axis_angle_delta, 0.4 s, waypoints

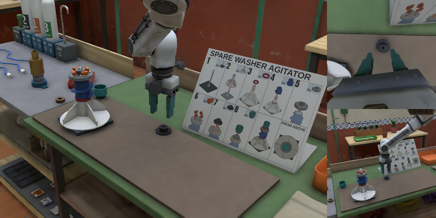R 801 -26 86, -1 0 -100, 21 -98 0, 50. Base. Camera 39 -763 635, 64 62 -46, 69 -72 1

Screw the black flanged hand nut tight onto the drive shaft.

position: 0.3 -0.6 -2.5; rotation: -0.07 -0.27 0.96 1.5
base: 0.0 0.0 0.0
